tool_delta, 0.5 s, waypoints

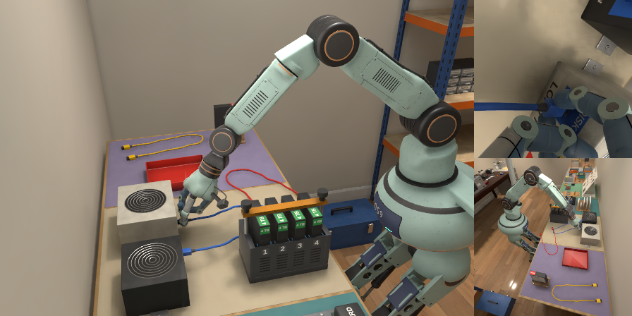R -152 701 901, -46 87 -17, -86 -48 -14, 21, tips 0 29 103, 13 2 144, -13 0 142. Base. Camera 757, -1 49 87, 100 2 0

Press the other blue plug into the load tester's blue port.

R500500501500500500497t500500500i478493485m523495486 B500500500
